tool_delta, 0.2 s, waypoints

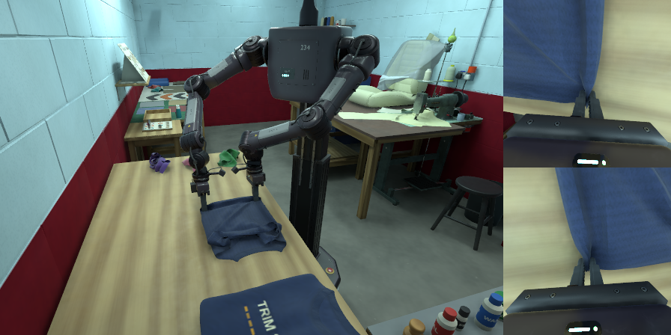R -199 644 988, 4 99 -14, 28 -15 -95, 9. L 17 645 1065, 4 99 -14, -27 14 95, 6. Base. Camera 1463, 0 42 91, 100 0 0

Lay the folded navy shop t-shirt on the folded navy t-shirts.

R500499502501500500499 L499498504500499500496 B500500500
